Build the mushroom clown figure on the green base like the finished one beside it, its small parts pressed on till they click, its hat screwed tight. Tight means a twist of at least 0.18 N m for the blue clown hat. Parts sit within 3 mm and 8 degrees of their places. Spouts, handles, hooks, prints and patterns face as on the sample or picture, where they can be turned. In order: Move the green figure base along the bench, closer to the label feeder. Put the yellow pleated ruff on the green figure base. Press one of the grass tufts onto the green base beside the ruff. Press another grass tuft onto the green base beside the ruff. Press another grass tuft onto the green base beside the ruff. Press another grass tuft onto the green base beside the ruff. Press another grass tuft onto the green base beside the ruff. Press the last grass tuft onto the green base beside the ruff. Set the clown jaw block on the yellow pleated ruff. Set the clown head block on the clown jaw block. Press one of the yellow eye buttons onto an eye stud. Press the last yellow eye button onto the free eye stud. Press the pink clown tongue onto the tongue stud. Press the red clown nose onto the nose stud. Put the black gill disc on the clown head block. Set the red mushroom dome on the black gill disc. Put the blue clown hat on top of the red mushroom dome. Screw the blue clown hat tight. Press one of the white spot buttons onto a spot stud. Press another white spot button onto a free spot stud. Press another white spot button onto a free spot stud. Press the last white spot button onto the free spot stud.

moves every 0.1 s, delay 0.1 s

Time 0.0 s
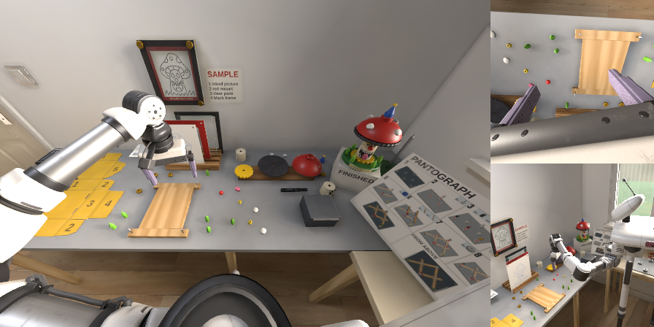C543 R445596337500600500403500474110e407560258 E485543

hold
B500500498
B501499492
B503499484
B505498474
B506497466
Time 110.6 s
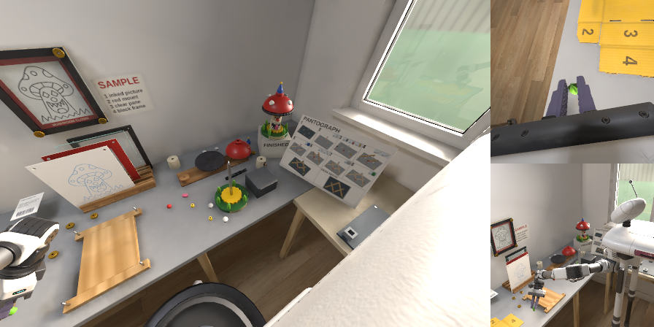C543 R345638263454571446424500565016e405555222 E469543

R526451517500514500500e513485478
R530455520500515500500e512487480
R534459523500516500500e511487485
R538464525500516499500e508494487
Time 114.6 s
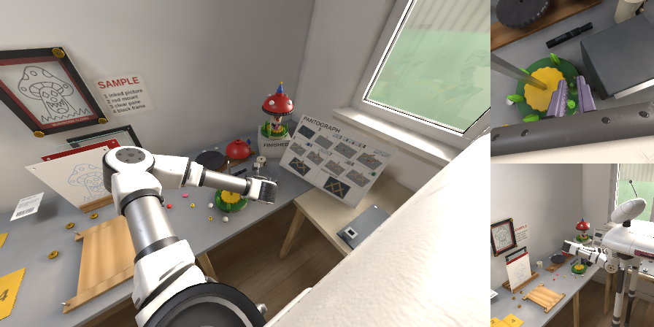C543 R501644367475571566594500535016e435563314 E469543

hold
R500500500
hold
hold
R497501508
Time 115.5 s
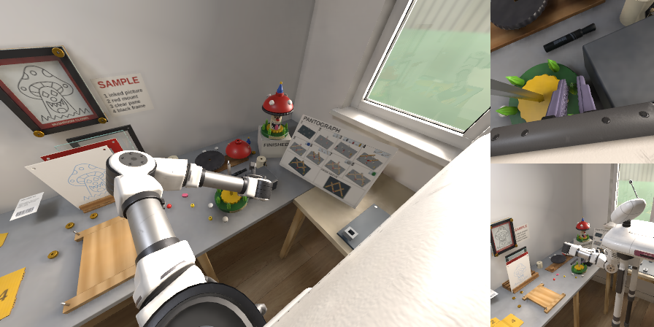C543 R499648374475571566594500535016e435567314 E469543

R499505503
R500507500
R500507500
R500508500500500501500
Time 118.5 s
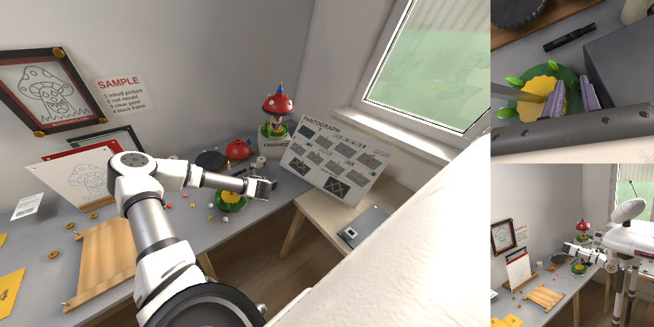C543 R499648373475571566594500535025e435568315 E469543

R505460490e500471493
R503454494
R501449496500499500500
R501448497e491480486
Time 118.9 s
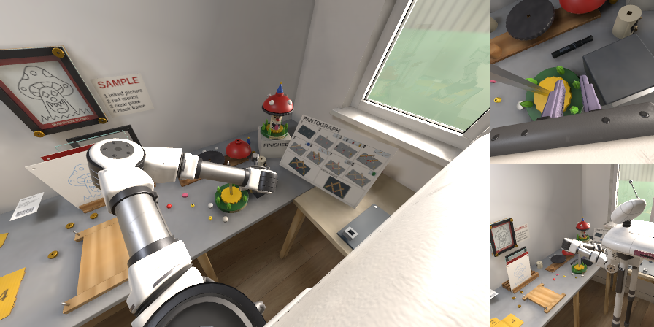C543 R501634369475571566594501535025e434557312 E469543

R502448498e490491488
R501448498
R501448498e494490490
R501447498e494494492
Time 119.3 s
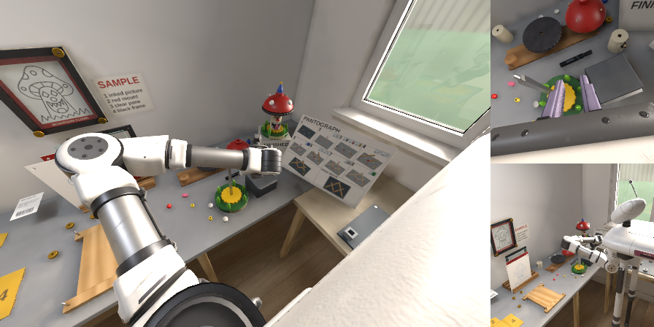C543 R501613368475571566594500535025e431551306 E469543

R501451499e496494493
R500456499500500500500
R500465499
R501475499
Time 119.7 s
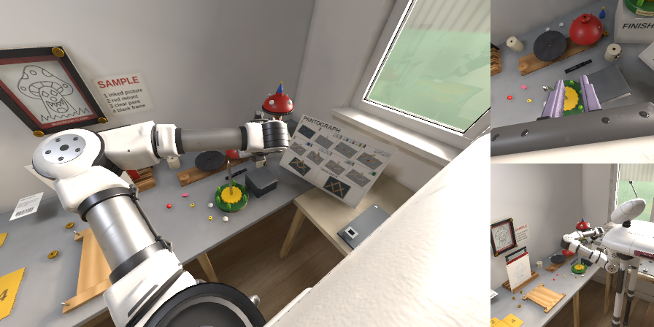C543 R501591367475571566594501535025e430547303 E469543

R500487500
hold
hold
hold
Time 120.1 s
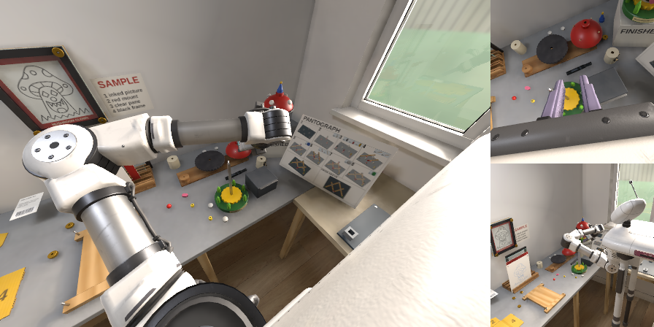C543 R501586367475571566594501535025e430544302 E469543

B504500500
B516500500
R500501501 B532500500
B547500499
B557500499
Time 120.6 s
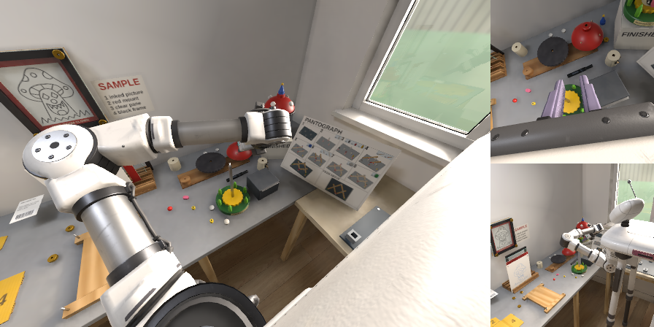C542 R501586367474570566594501535025e429544303 E469543

B559501499
B554501500
B543500500
B527500500
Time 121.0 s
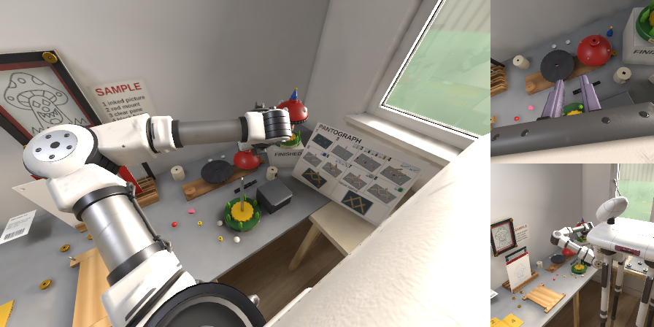C543 R502587367475571566594501535025e430544301 E469543

hold
hold
hold
hold
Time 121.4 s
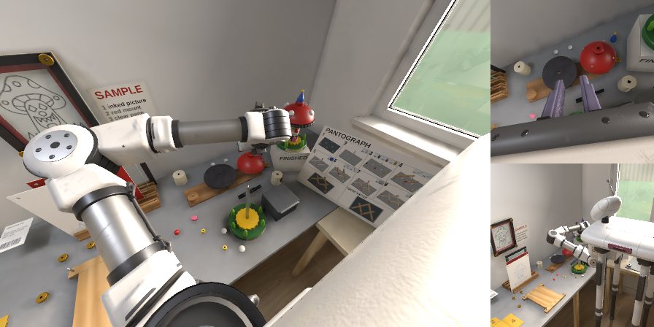C543 R502587367475571566594501535025e430544302 E469543

hold
hold
hold
R497501501500496500540
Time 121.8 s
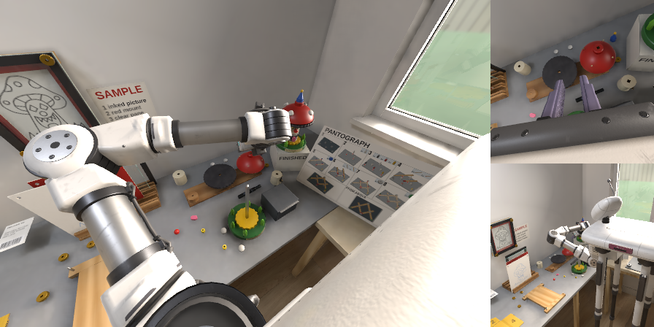C543 R502587367475571566594501535025e430544302 E469543

R492504502500492501540
R481509505501487501540
R471514509501484501540
R459520513501482501535
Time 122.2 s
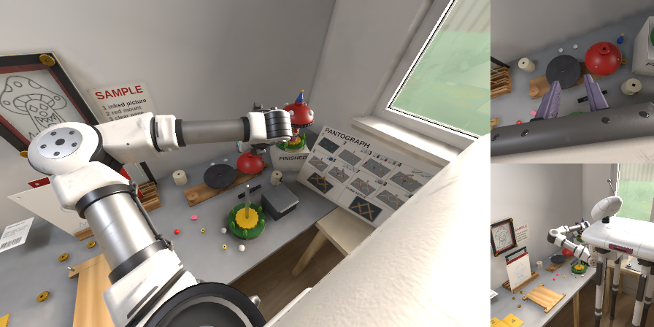C543 R500588367470570564591501542037e431543303 E469543

R454523516501481501500
R450525516501482501500
R450525516501482501500
R450527516501483501500
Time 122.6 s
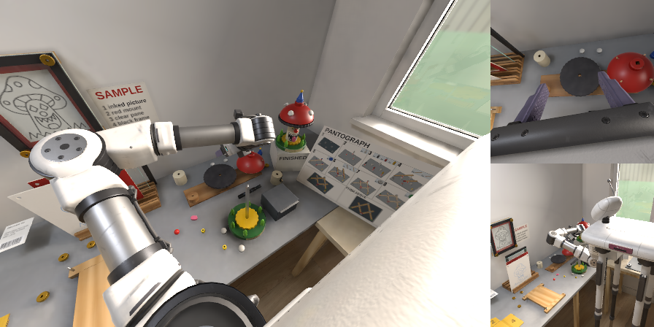C543 R481597374452569555576501565080e429547302 E469543

R451527516501484502500
R452527516501484502500
R452527515501484501500
R452528515501484501500
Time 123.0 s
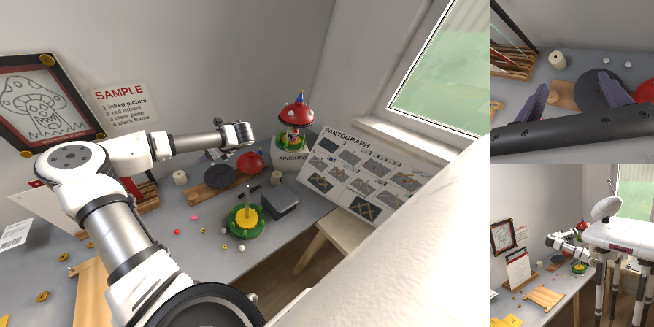C543 R461608381440567543559502581080e426553302 E469543

R452529515501485501500
R454530515501485501500
R455530514501484501500
R455531513501484501500
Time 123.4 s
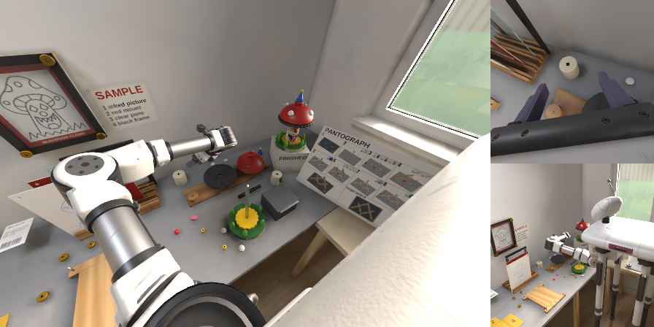C543 R445618386432566531542501591080e425561304 E469543

R456532513501484501500
R460533511501484501500
R466532508501484501500
R476526505501487501500
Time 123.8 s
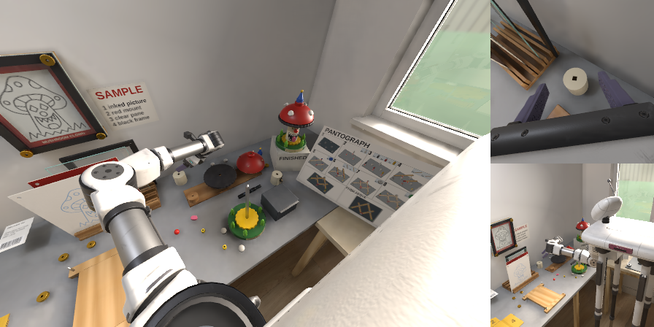C543 R425632392425565513518501598080e427570308 E469543

R486519502501491501500
R495509501501495501500
hold
R501500500500500500500
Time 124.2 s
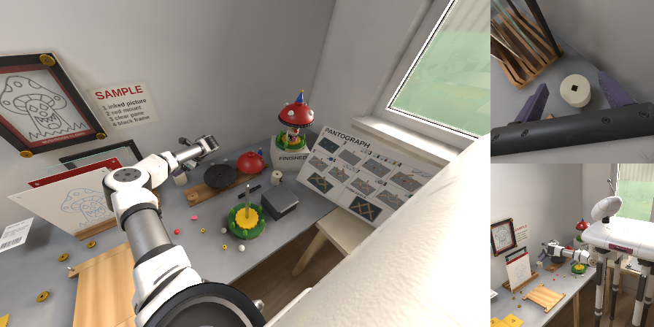C543 R418640394423564503504500600080e431577312 E469543

R501500500
R500500500
R499504500
R497512500
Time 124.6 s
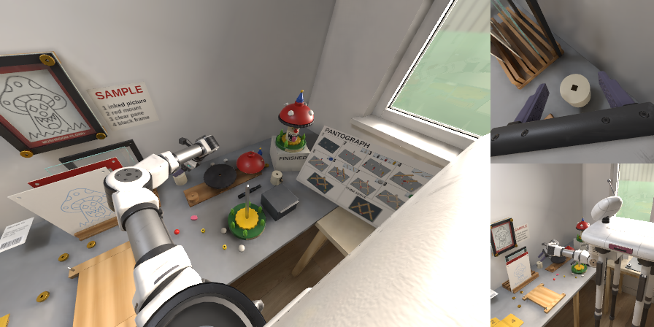C543 R418640394423564503503500600080e431577312 E469543

R495520499
R494525499500499500500
R496524500
R498519500
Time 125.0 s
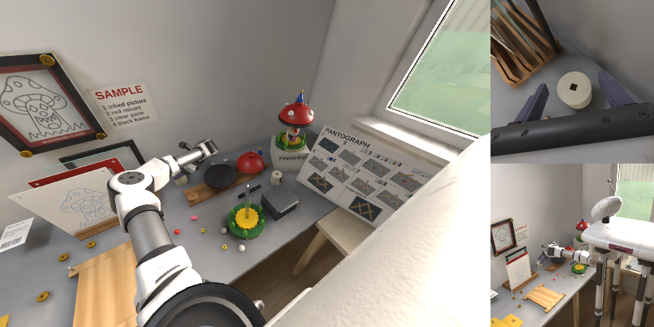C543 R416647394423564502503500600080e431581312 E469543

R500512500
R500505500
hold
hold
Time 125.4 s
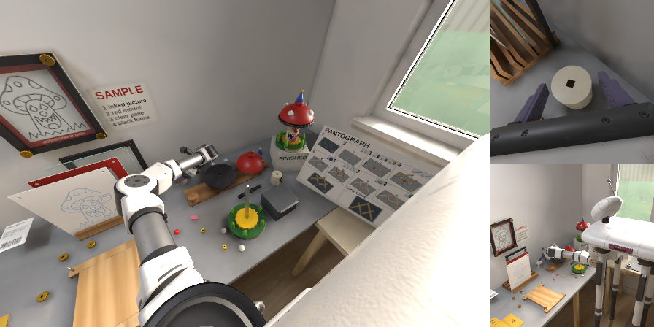C543 R416653394423564502503500600080e432584312 E469543

R500500500500500500460
R500500500500500500460
R500500500500500500460
hold
R500500500500500500460
R500500500500500500460
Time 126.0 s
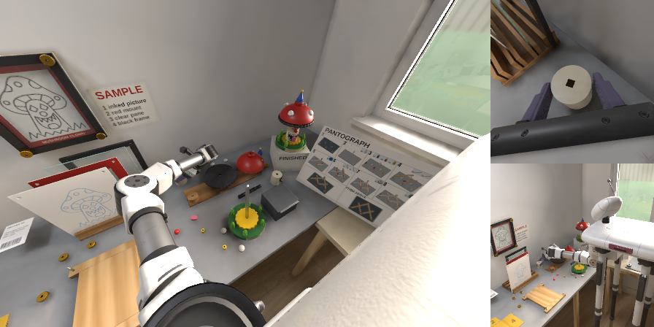C543 R416653394423564502503500600058e432584312 E469543

R500500500500500500490
R500500500500500500490
R500500500500500500490
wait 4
R500491500500502500500
R500483501500504500500
R501478501500509500500
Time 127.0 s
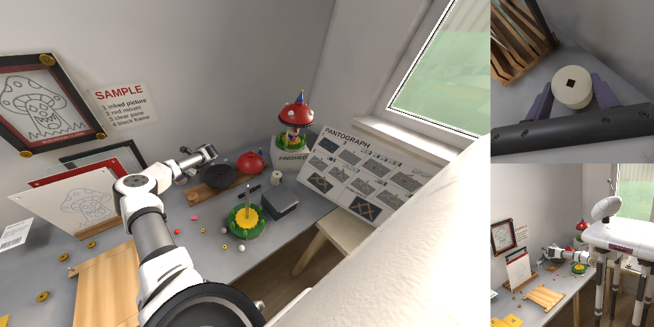C543 R416651393423564503504500600057e431583312 E469543

R502480502500515500500
R503482501500519500500
R505482500500520500500
R507482499500520500500
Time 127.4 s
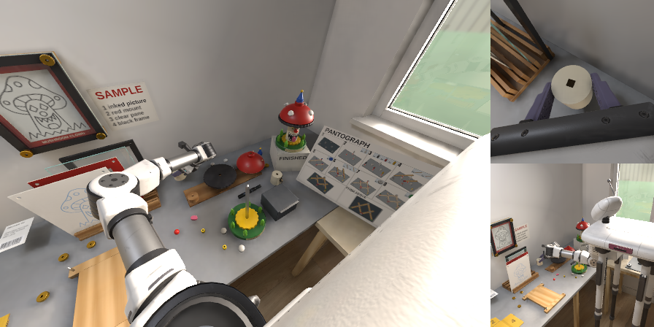C543 R417643394426564519525500597057e425576307 E469543

R507482499500521500500
R508483498499521500500
R509483497500520500500
R511484497500520500500
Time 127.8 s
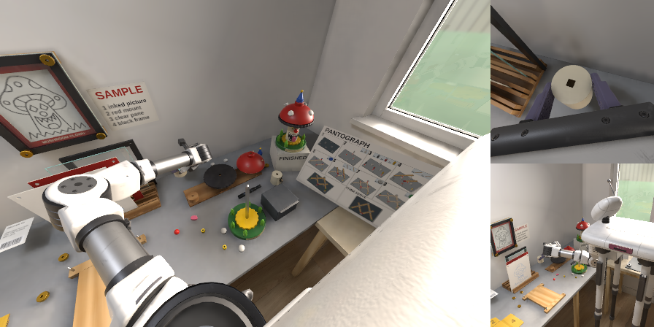C543 R420636393434564539551500586057e418568297 E469543

R511485496500521499500
R511484496500521500500
R511485495500520500500e489483473
R513485495500520500500e491482474
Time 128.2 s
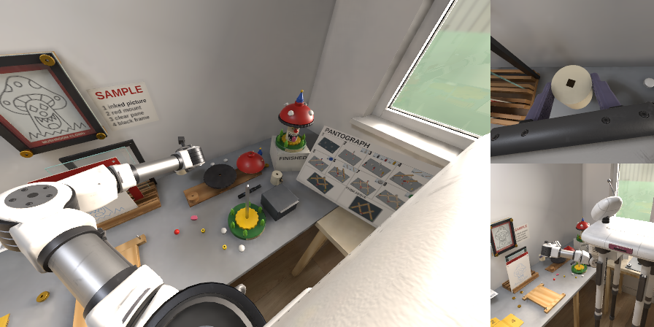C543 R425629392448564556573500568057e412562287 E469543

R513485495500520499500
R514485494500521500500
R514485493500521500500
R514486493500521500500
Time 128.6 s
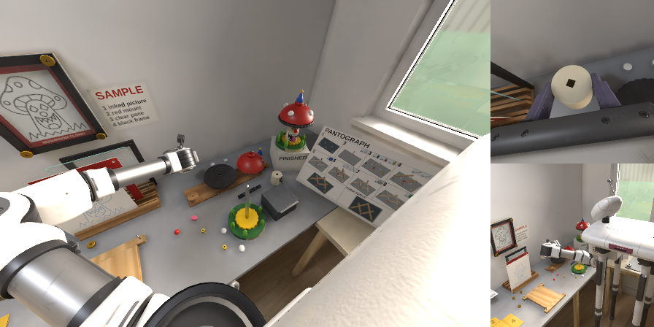C543 R429624390463564567588500548057e409556276 E469543

R515486493499520499500e495491475
R515486492500520500500e494496474
R516486492500521500500e496494476
R515486492500521500500e496496477
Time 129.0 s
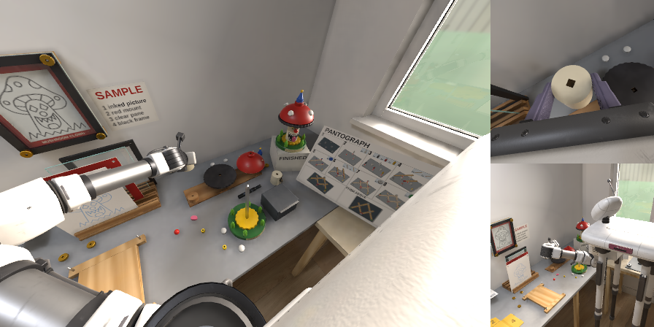C543 R435619386483564575598500522057e406552266 E469543

R516487491500521499500e496501479
R516488490500520499500e495506480
R516488490500521500500e495507482
R516487490500521500500e497502485
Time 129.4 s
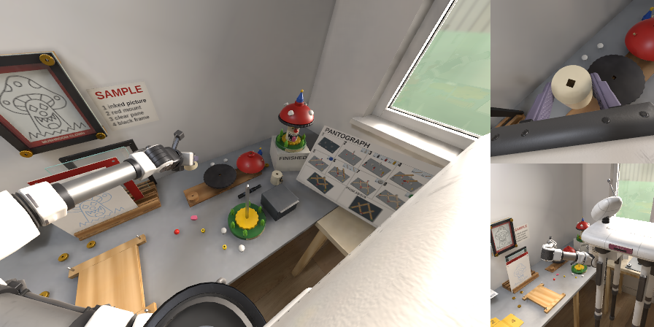C543 R442612382508564576599500490057e404552257 E469543

R516487490500521500500e497504487
R516488489500521500500e495515489
R517488489500521500500e493527493
R517489488500521500500e492536495
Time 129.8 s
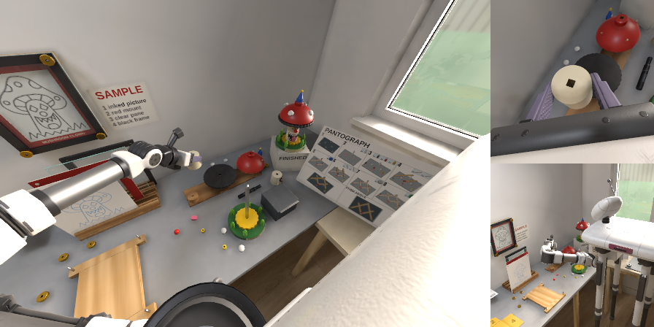C543 R448608378529564571593500462057e403555252 E469543

R518489488500521500500e494534500
R518489487500521500500
R517488487500521500500
R517489487500521500500
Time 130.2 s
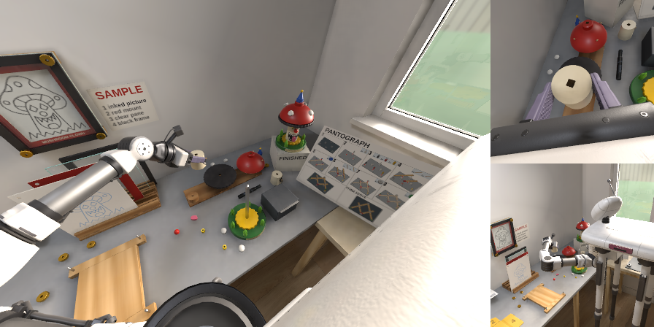C543 R455603373548564560578500438057e400567251 E469543

R516489488500521500500
R516490487500521500500
R516490487500521500500
R516491487500521500500
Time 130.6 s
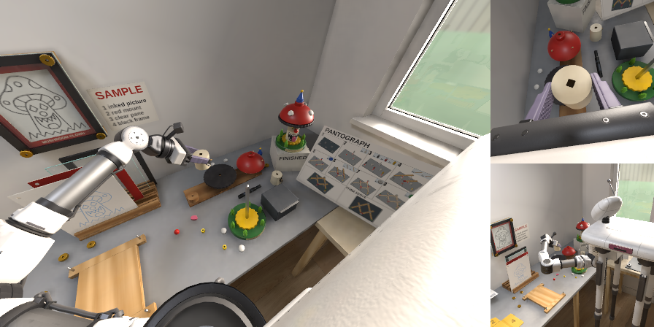C543 R461599367563564544557500418057e400575255 E469543

R516490487500521500500
R515491486499520500500
R515491486499520500500
R515492486500521500500
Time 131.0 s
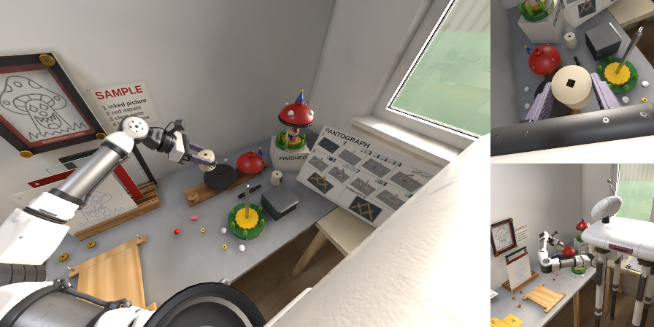C543 R467595362572565524532500405057e401578262 E469543

R514492487500521500500
R514493487500521500500
R514493487500520500500
R514494486500520500500
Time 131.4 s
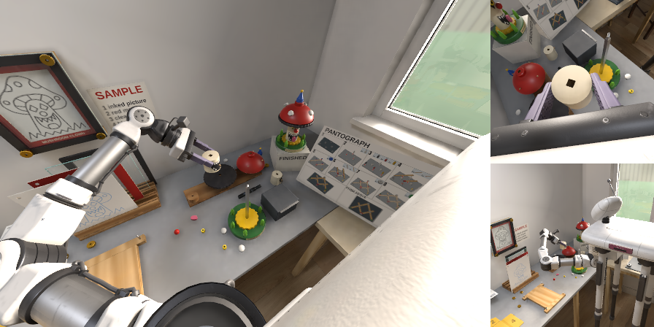C543 R473592357576565503503500400057e404578270 E469543

R513494486500520499500
R513495487500521500500
R513496488500521500500
R512497489499520500500
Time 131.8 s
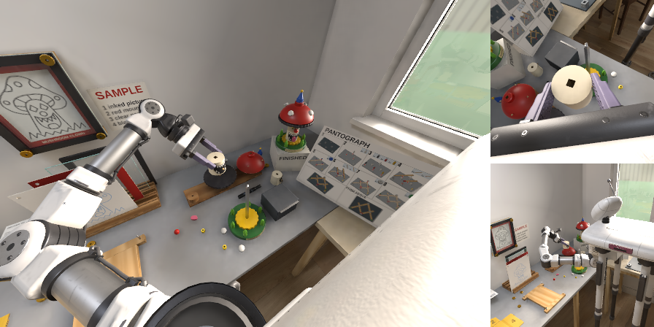C543 R478590351574564481475500403057e407579279 E469543

R510498490499518500500
R507499492500514500500
R505500494500510500500
R503500497500505500500
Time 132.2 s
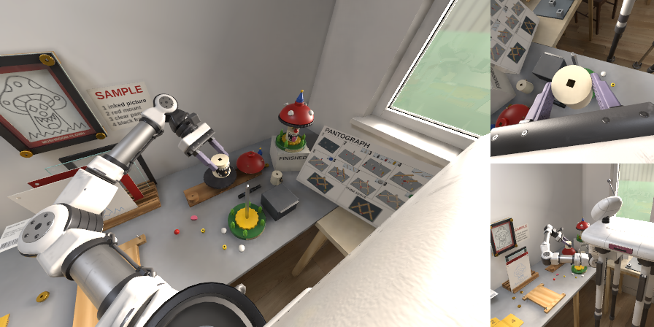C543 R482589347568564465454500411057e411578287 E469543

R501500499500502500500
hold
hold
R509500495
R519500490
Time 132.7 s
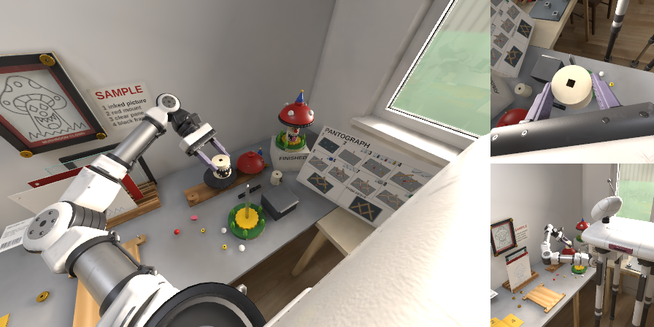C543 R482589347567564463451500413057e411578288 E469543

R527500485
R530499483500500499500
R532499482
R532500483501500499500
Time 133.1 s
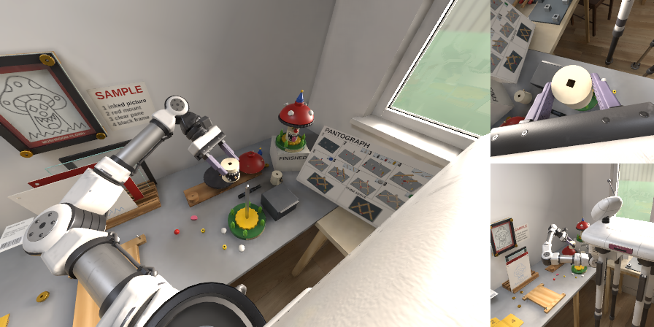C543 R490589343567565463451500413057e411579288 E469543

R528502485
R522505488
R512508493
R504511497e496489495
